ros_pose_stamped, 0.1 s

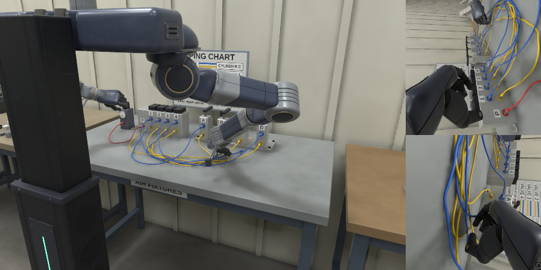R 567 -169 876, 71 -28 -64, 37 93 0, 6, tips 17 32 106, 18 62 108, 7 43 75, -10 40 66, -22 39 59. L 571 353 1012, 77 -13 -63, 0 98 -21, 12, tips 17 -28 107, 18 -66 108, 6 -44 74, -10 -40 66, -22 -39 59. Base. Camera -538 -563 1366, 86 39 -33, 41 -91 0
right_pose: {position: {x: 0.5674, y: -0.1688, z: 0.8755}, orientation: {x: 0.173, y: 0.890, z: -0.079, w: 0.414}}
right_gripper: {position: 0.0057}
right_thumb: {thumb_x: 0.0172, thumb_y: 0.0319, thumb_z: 0.1061}
right_index: {index_x: 0.0180, index_y: 0.0620, index_z: 0.1076}
right_middle: {middle_x: 0.0066, middle_y: 0.0432, middle_z: 0.0746}
right_ring: {ring_x: -0.0099, ring_y: 0.0402, ring_z: 0.0661}
right_little: {little_x: -0.0217, little_y: 0.0390, little_z: 0.0595}
left_pose: {position: {x: 0.5714, y: 0.3529, z: 1.0121}, orientation: {x: -0.046, y: 0.902, z: -0.094, w: 0.420}}
left_gripper: {position: 0.0118}
left_thumb: {thumb_x: 0.0172, thumb_y: -0.0282, thumb_z: 0.1067}
left_index: {index_x: 0.0176, index_y: -0.0663, index_z: 0.1075}
left_middle: {middle_x: 0.0062, middle_y: -0.0436, middle_z: 0.0741}
left_ring: {ring_x: -0.0099, ring_y: -0.0405, ring_z: 0.0661}
left_little: {little_x: -0.0216, little_y: -0.0394, little_z: 0.0592}
base: {forward: 0.0000, left: 0.0000, turn_left: 0.000}

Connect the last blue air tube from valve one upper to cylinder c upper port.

right_pose: {position: {x: 0.5674, y: -0.1683, z: 0.8639}, orientation: {x: 0.175, y: 0.890, z: -0.078, w: 0.414}}
right_gripper: {position: 0.0058}
right_thumb: {thumb_x: 0.0174, thumb_y: 0.0316, thumb_z: 0.1059}
right_index: {index_x: 0.0180, index_y: 0.0622, index_z: 0.1077}
right_middle: {middle_x: 0.0066, middle_y: 0.0432, middle_z: 0.0747}
right_ring: {ring_x: -0.0102, ring_y: 0.0403, ring_z: 0.0665}
right_little: {little_x: -0.0213, little_y: 0.0391, little_z: 0.0598}
left_gripper: {position: 0.0121}
left_thumb: {thumb_x: 0.0174, thumb_y: -0.0274, thumb_z: 0.1068}
left_index: {index_x: 0.0175, index_y: -0.0665, index_z: 0.1076}
left_middle: {middle_x: 0.0066, middle_y: -0.0433, middle_z: 0.0739}
left_ring: {ring_x: -0.0099, ring_y: -0.0406, ring_z: 0.0662}
left_little: {little_x: -0.0213, little_y: -0.0394, little_z: 0.0591}
base: {forward: 0.0002, left: 0.0000, turn_left: 0.000}
